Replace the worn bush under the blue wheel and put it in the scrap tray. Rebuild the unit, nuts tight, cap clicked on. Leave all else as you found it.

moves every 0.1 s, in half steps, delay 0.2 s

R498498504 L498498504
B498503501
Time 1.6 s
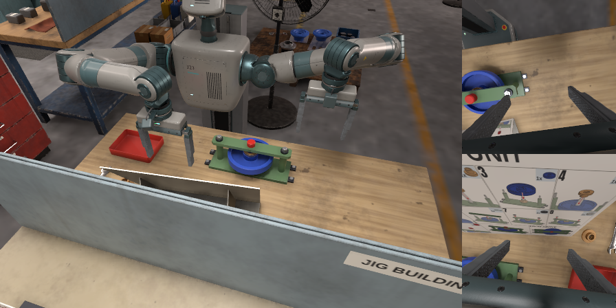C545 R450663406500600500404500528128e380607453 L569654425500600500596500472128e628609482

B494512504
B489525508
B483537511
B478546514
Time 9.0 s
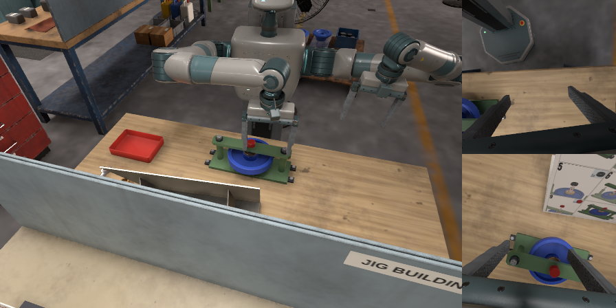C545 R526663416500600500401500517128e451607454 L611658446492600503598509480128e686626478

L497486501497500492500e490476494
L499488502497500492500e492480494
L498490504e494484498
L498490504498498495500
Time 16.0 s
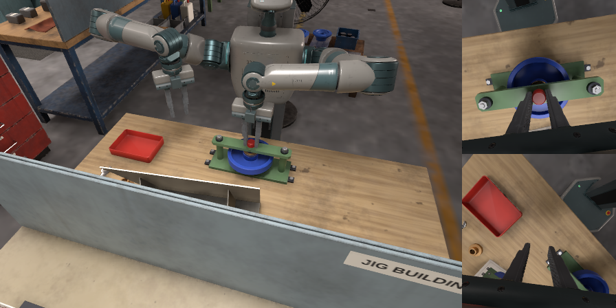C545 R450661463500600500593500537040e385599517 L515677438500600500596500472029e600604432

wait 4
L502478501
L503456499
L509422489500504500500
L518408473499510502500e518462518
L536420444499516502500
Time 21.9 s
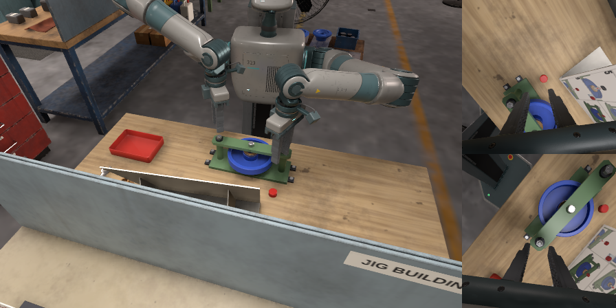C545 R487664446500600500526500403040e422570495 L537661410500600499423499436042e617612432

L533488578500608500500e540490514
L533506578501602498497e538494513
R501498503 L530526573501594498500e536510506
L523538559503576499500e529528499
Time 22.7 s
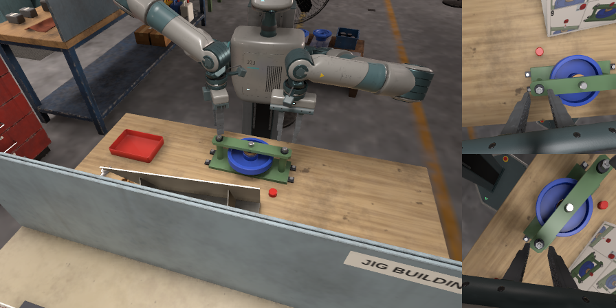C545 R487665446500600500524500403040e422570495 L544664429500600499403500525039e627612434

hold
hold
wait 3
R499498502 L499498502
R497500501
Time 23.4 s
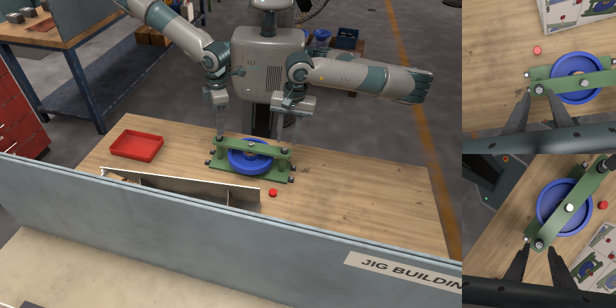C545 R487665446500600500524500403040e422570495 L544665430500600500404500528039e628614434

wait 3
R501498503
hold
R501500503 L499502502
R501512503 L499514502
R501528503 L500530500501500498500
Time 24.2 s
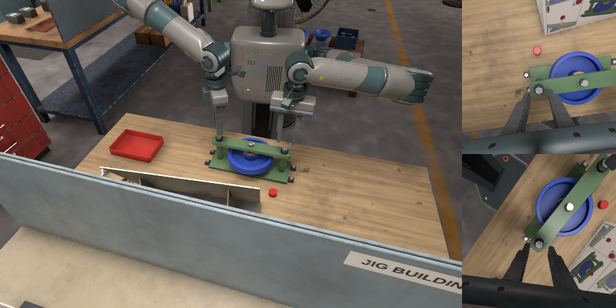C545 R487665446500600500524500403040e422571495 L544665429500600500404500528039e628614434

R499540502 L500540500
R500544500 L502544501
R501538503 L501538503
R501530503 L501530503
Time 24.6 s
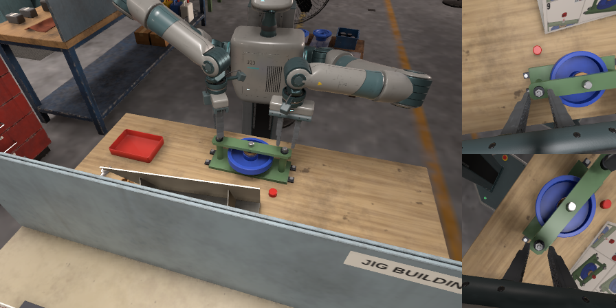C545 R487670446500600500524500403040e422572493 L544670429500600500404500528039e627616433

hold
hold
hold
R501500503
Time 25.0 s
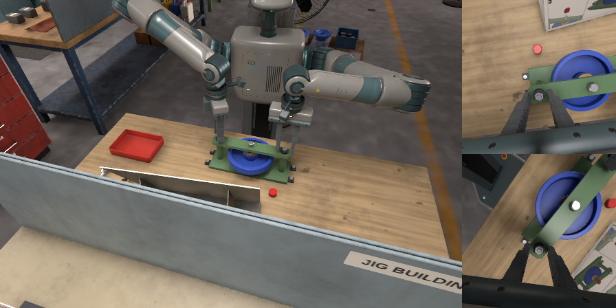C545 R487675446500600500524500403040e422573491 L544675429500600500404500528039e628619432

R501500503500500500460 L499500502500500500461
hold
hold
hold
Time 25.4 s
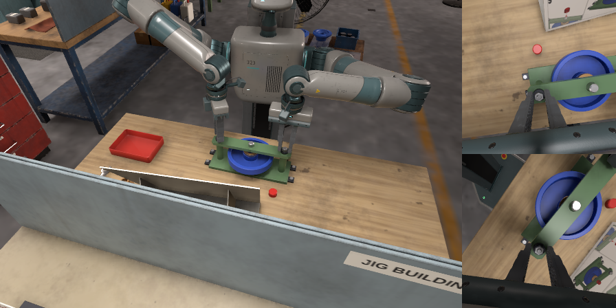C545 R487675446500600500524500403019e422574491 L544675429500600500404500528016e628619432

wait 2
R499498502500452500500 L501498503500458500500e503490503
R499498502500406500500 L501498503498416499500
R499498502500370500500 L499498502498380499500e503468510
R499498502500358500500 L499498502498368499500
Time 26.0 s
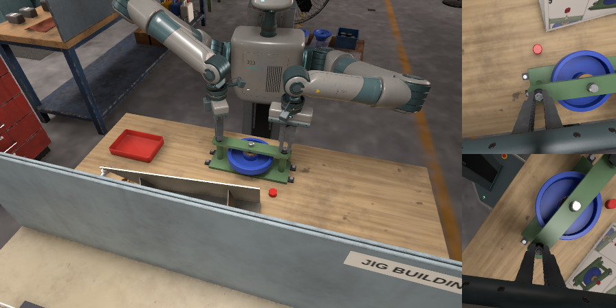C545 R487675446500600500535500406016e421576490 L544675429500600500402500518016e628618433

R499498502500354500500e467556476 L499498502498364499500
R499498502500352500500 L499498502498364499500
R499498502500352500500 L499498502498364499500e500466511
R501498503501352498500 L499498502498364499500
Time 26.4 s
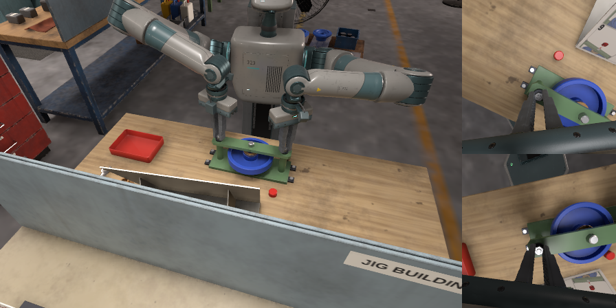C545 R487675446500600500587500450016e416583487 L544675429500600500410500456016e628614434

R501498503501352498500e479550478 L499498502500364500500
R501498503501352498500 L499498502500364500500
R501498503500352500500 L499498502500364500500e497468512
R501498503500352500500 L499498502498364499500
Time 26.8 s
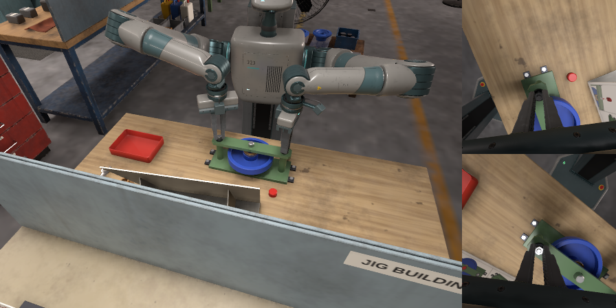C545 R487675446500600500595500531016e412591483 L544675429501600500466500406016e629609436

R501498503500352500500e488546482 L499498502498364499500
R501498503500352500500 L499498502498364499500e494462515
R501498503500354500500 L500498500498364499500
R501498503502354501500 L498498499498364499500
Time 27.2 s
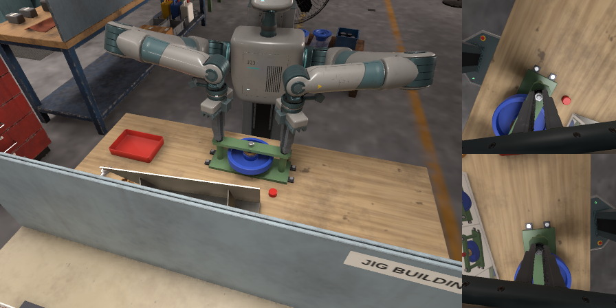C545 R487675446500600499531501595016e409600480 L544675429501600500549500413016e628601439

R501498503502352501500e494542482 L498498499498364499500e491460518
R501498503502352501500 L500498500498364499500
R501498503500352500500e495538485 L500498500498364499500
R501498503500352500500 L500498500498364499500
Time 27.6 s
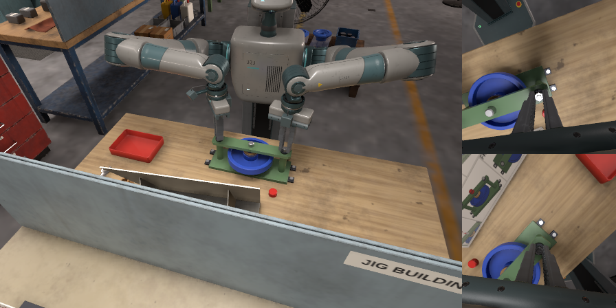C545 R487675446500600499460500592016e408605478 L544675430501600501593500463016e627597441

R500498504502352501500 L500498500498364499500e485454522
R500498504502352501500e500536485 L500498500498364499500
R500498504500352500500 L500498500498364499500
R500498504500360500500 L500498500498370499500
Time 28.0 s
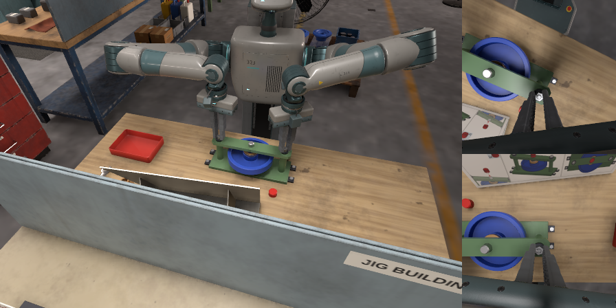C545 R487675446500600500405500531016e407612475 L544675430500600501593500538016e626590444

R500498504500398500500 L500498500498406499500
hold
hold
hold
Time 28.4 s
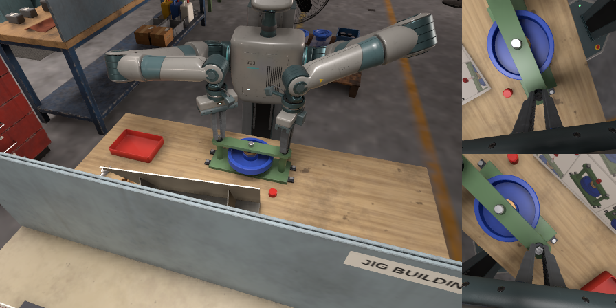C545 R487675446501600500410500456016e407617473 L544675429500600501545500589016e624583448

hold
L500498500498500499500
hold
hold
hold
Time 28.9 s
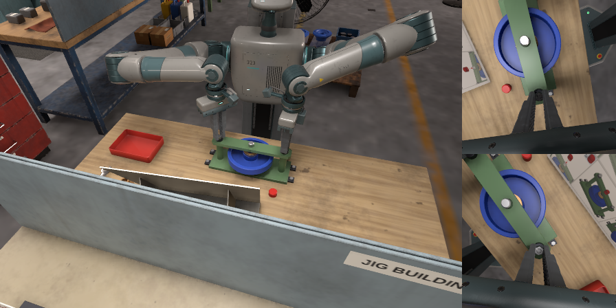C545 R487675446501600500415500448016e407618473 L544675429500600501537500593016e623582449

R501498503500500500500
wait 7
R501498503500500500511 L500498500498502499511
hold
hold
hold
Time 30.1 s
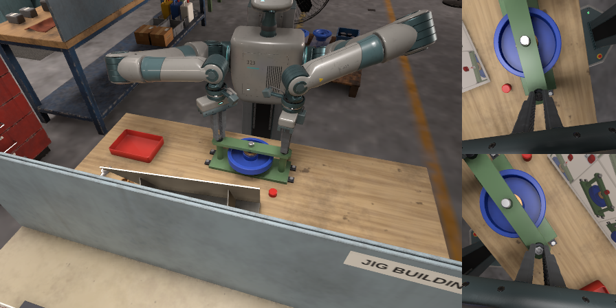C545 R487675446501600500415500448021e407618473 L544675429500600500537500593022e623582449

R499498502500510500500 L501498503500512500500
R499498502500552500500 L501498503500552500500
R499498502502596501500 L501500503500596500500
R501500503502628501500e503470508 L501500503500628500500e514548471
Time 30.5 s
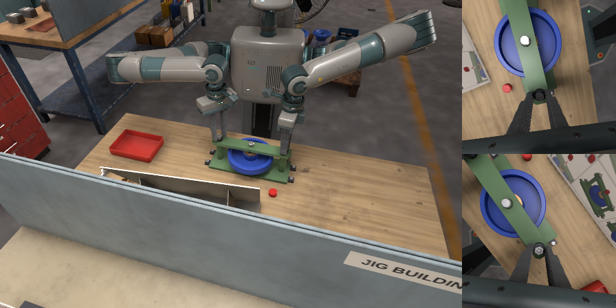C545 R487675446501600500414500449027e407618473 L544675429500600500538500592027e623582449

R501500503502642501500 L502500501500642500500
R501498503500646500500 L502498501500646500500
R500498504500648500500e504464512 L501498503501646498500e509550473
R501498503500648500500 L501498503501648498500
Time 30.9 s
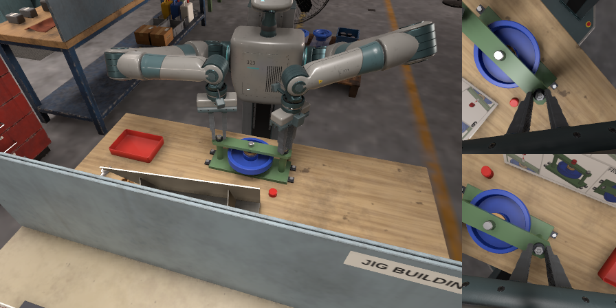C545 R487675446500600500400500507027e407614474 L544675429500600500584500554027e626588445

R499498502500648500500 L501498503500648500500e505544478
R501498503500648500500 L501500503500648500500
R501498503500648500500e507460514 L501500503500648500500
R501498503500648500500 L501500503500648500500
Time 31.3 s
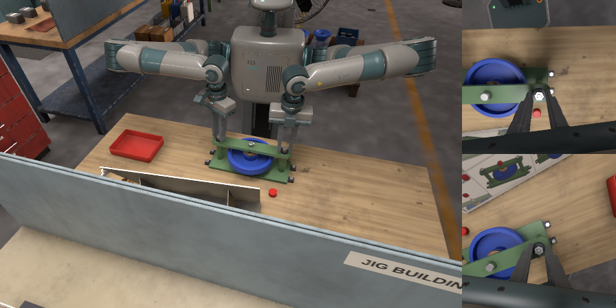C545 R487675446500600500447500585027e408607477 L544675429500600500593500464027e628598440

R499498502500648500500 L501498503500648500500e501544481
R499498502500648500500e511460515 L502498501500648500500
R499496502500648500500 L502498501500648500500
R502496501500648500500 L499498502500648500500e498538484
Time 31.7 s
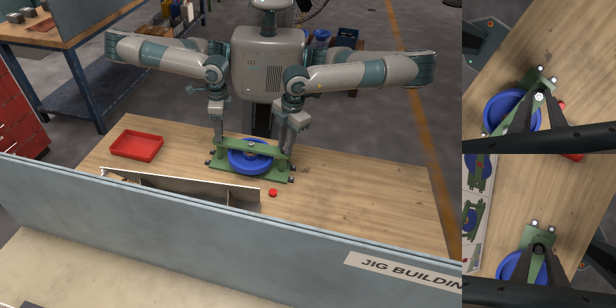C545 R487675446500600500517500599027e409602479 L544675429500600500545500411027e629604438

R502498501500648500500 L499498502500648500500
R501498503500648500500e519454517 L499498502500648500500
R501498503499648502500 L501500503500648500500
R499498502499648502500 L501500503500648500500e496534488
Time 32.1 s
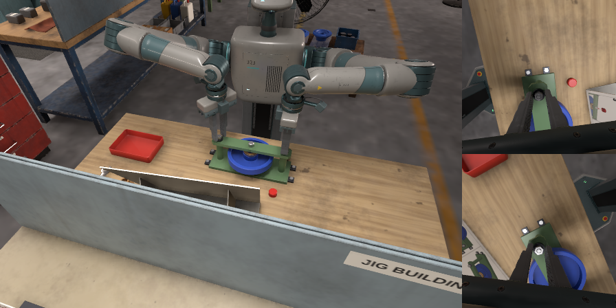C545 R487675446500600501585499553027e410595482 L544675429500600500464500407027e629610436

R501498503500648500500 L501500503500648500500
R499498502500648500500e528450520 L499498502500648500500
R499498502500648500500 L499498502500648500500
R499498502499648502500 L501498503500648500500e496534490
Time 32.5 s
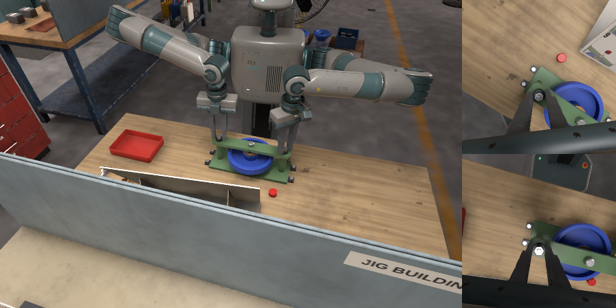C545 R487675446500600500596500473027e414587485 L544675429500600500406500465027e628615434

R501498503499644502500 L502498501500642500500
R501498503500624500500 L501500503500622500500
R501498503500596500500 L501500503500596500500
R499498502500558500500 L499498502500558500500
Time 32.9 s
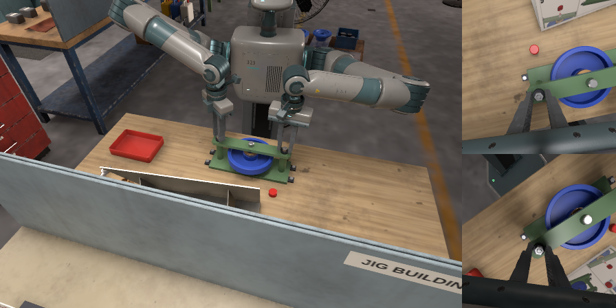C545 R487675446500600500545500410027e419578489 L544675429501600500411500545027e627621432

L499498502500530500500
hold
R501498503500502500473 L499498502500502500473
hold
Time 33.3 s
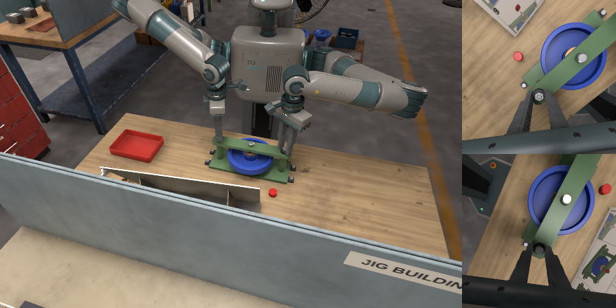C545 R487675446500600500503500400027e423573491 L544675429501600500438500579027e627624431

R501498503
hold
R501498503500490500500 L502498501499490502500e503494503
R501498503500450500500 L501498503499452502500
